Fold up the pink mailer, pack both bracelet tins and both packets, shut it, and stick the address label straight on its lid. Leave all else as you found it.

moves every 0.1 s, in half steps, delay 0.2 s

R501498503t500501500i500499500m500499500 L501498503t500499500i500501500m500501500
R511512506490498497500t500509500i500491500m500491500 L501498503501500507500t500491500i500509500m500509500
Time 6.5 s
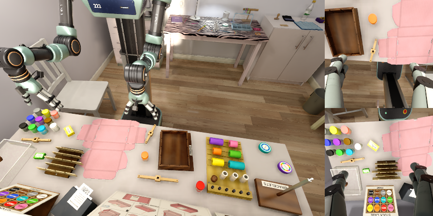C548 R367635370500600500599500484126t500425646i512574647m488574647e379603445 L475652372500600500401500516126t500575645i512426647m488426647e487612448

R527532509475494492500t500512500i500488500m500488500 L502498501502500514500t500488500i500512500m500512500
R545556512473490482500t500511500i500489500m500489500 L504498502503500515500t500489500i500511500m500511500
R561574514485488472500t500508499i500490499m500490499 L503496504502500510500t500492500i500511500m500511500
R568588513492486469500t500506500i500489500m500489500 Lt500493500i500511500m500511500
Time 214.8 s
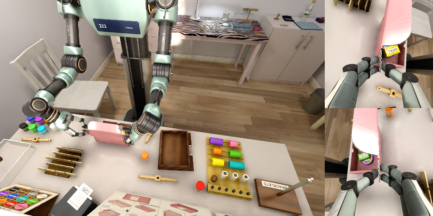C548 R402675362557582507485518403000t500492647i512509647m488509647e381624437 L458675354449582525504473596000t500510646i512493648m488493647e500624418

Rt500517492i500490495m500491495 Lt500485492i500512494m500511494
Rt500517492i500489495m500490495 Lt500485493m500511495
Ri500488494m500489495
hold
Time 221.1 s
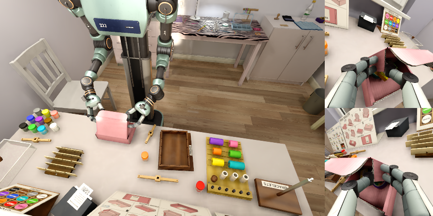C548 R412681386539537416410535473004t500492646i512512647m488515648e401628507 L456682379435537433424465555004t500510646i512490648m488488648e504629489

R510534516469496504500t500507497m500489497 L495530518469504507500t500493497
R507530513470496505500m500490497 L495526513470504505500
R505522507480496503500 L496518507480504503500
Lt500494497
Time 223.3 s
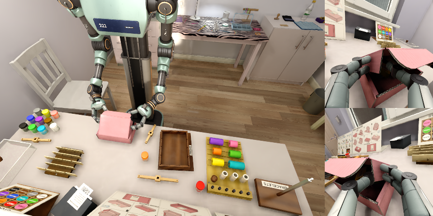C548 R413687390539515409409523465003t500492647i512510648m488514648e399629505 L456688383432516428426477564032t500524645i512476647m488474646e506630487

L572480513491536482500
L566472498489548474500
L544462489488554471500
L518450482488558471500
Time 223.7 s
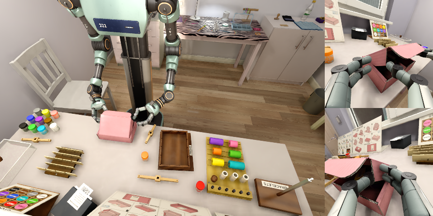C548 R414687390539515409409523464003t500492647i512509647m488514648e399630505 L469684387421521443440488579030t500524645i512477647m488477647e524628486

L500444482489558469500
L485444485489556469500
L474448489488556471500
L450466496488548476500
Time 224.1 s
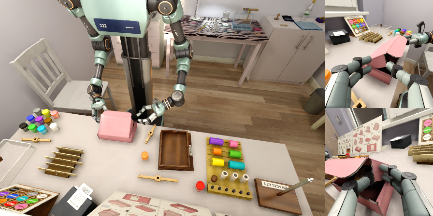C548 R414687389539515409409523464003t500492646i512509647m488514648e399629505 L470674385410537476476505597030t500524645i512477647m488477647e535628473

L426486504492536480500
L410498512494528486500
L411504515495522488500
L421506513496518491500
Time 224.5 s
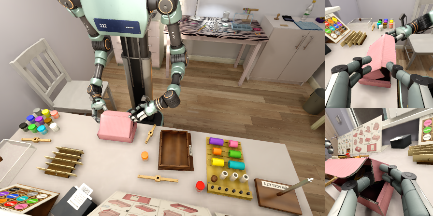C548 R414687389539515409409523464002t500492647i512509647m488514648e399629505 L457670386413549499506513599030t500524645i512477647m488477647e521633464

L441504510497514492500
Rt500506497i500497498 L468502506
L487500502499504497500
L499500502
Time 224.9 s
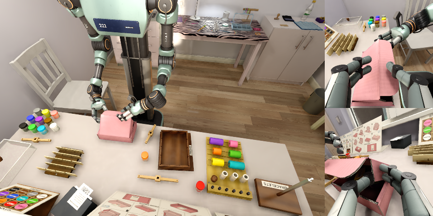C548 R414687389540515409409523464003t500492647i512509647m488514648e399629505 L444671388416554506516514598030t500524645i512477647m488477647e506635462

hold
L502502501
L505512503502496501500
L509524505502494501500
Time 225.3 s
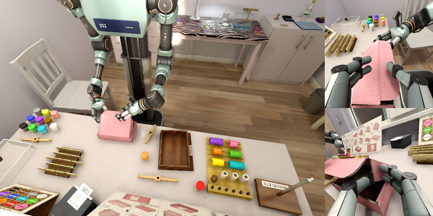C548 R414687389539515409409523464003t500491646i512509647m488513648e399630505 L444671388416554507517514597030t500524645i512477647m488477647e505635462

L510530507500492500500
L510528507500492500500
L506520505
L504508502
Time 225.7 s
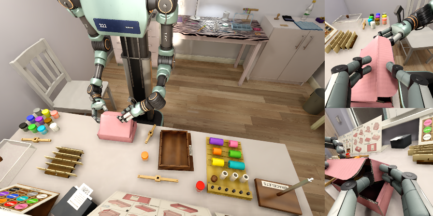C548 R414687389540516409409523464003t500491646i512509647m488513648e399630505 L445676388416554504513514598030t500524645i512477647m488477647e507635464

Lm500501499
hold
Rt500505498i500498499m500493497 Lt500500501m500502499
Rt500502499i500499500m500498499
Rt500499500i500501500m500501500
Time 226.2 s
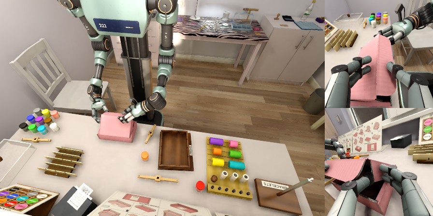C548 R414688390540516410409522464003t500491646i512509646m488513648e399630504 L446677389415553503512514598031t500524646i512477647m488476647e507635465

Rt500498500i500502500m500502500
Rt500497500i500504500m500504500 Lm500503499
Rt500496500i500505500m500505500
Rt500486499i500512500m500510499 Lt500499500
Rt500481498i500517500m500514499 Lm500504500
Rt500477498i500513500m500509499
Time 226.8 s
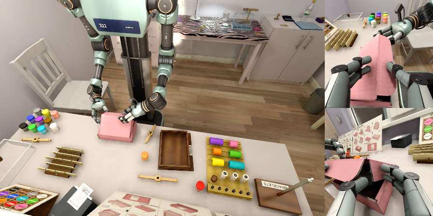C548 R414688390540516410410523464014t500486646i512515647m488519648e399630504 L446677389416554503512514598031t500525646i512477647m488476646e508635465

Rt500481498
Rt500486499 Lt500499499
Lt500498499
Rt500495500
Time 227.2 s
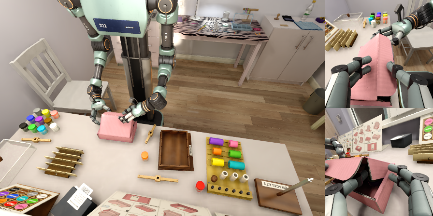C548 R414688390540516410410522464045t500466644i512527647m488528647e398630504 L446677389416554503512514598032t500525646i512477647m488476647e508635465

Rt500498501 Lm500504499
Rt500500501
Rt500501502 Lt500497499
Rt500502501
Rt500502501 Lt500496500
Rt500503501 Lt500498500m500503500
Rt500503501 Lt500496499i500503499m500504499
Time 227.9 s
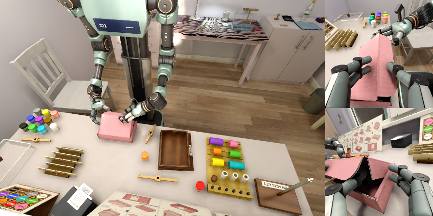C548 R414688390540516410410522463045t500466645i512528647m488528647e399630504 L446677389416554503512514598032t500525645i512477647m488476647e508635465

hold
Rt500502500 Lm500504499
R499498502
R493496519
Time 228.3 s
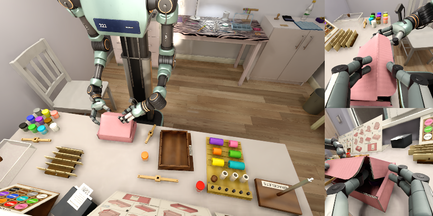C548 R414688390540516410410522464041t500470646i512528647m488528647e399630504 L446677389416553502512514598030t500524645i512479646m488475647e508635465

R482494534502496501500
R472500528501476507500
R465506507499454515500
R461516489501440521500 Lt500497499i500501500m500505499
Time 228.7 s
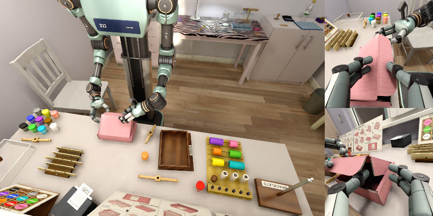C548 R411687394545517412412521458040t500471646i512528647m488528647e394629508 L446677389416554503512514598029t500524645i512480646m488476647e507635465

R462520478501434523500
R464520474500432525500 Lm500504499
R466518474500432525500 Lt500499500
R468516474500434525500 Li500499500
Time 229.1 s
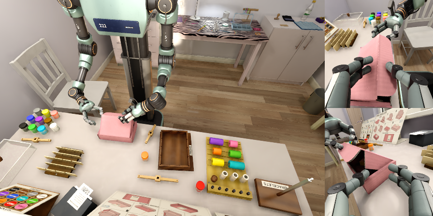C548 R404691391576526441437508423040t500471646i512528647m488528647e375633491 L446677389416554502512514598027t500523645i512480646m488477646e507635465

R468516474500434525500 Lm500502500
R474512477501442521500
R480508483501454516500 Lt500500501
R492504494500474509500 Li500499501
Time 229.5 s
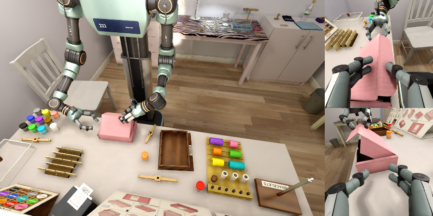C548 R397695387589540479477500403040t500471646i512528647m488528647e367631464 L446678389416554503512514598028t500523645i512480646m488477646e507635465

Lm500501500
hold
Lt500500499
hold
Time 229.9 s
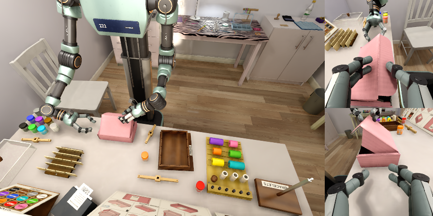C548 R396696386589544490489500401040t500471646i512528647m488528647e367629456 L446678389416554503512514598029t500523646i512478647m488477647e507635465

Lt500501500m500501500
Rt500497500i500504500m500503500
Rt500488500i500512500m500512500
Rt500480500i500520500m500519500
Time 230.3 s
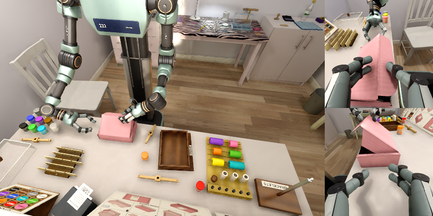C548 R396696386589544490488500401040t500471646i512528647m488528647e367629456 L446678389416554503512514598029t500524645i512478647m488477647e507635465

Rt500475500i500525500m500525500
Rt500475500i500527500m500527500
Rt500473499i500527499m500528499
Rt500475496i500527495m500527495
